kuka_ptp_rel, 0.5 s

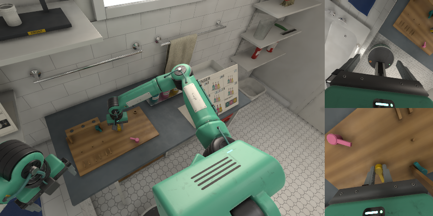R joints 93 44 -118 92 -88 64 90, 614 -287 35, 0 0 -100, 68 73 0, 23. L joints 111 38 -85 117 -67 99 -99, 454 122 371, 0 0 -100, 0 -100 0, 110. Torso joints 599. Base. Camera 149 98 957, 29 -56 -78, -84 -54 8

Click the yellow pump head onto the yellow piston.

R: PTP_REL {A1 6.33, A2 9.78, A3 0.66, A4 3.55, A5 2.29, A6 5.98, A7 -34.15}
R: GRIP(0.3)
L: PTP_REL {A1 -0.05, A2 0.01, A3 -0.03, A4 -0.06, A5 -0.04, A6 -0.01, A7 -0.08}
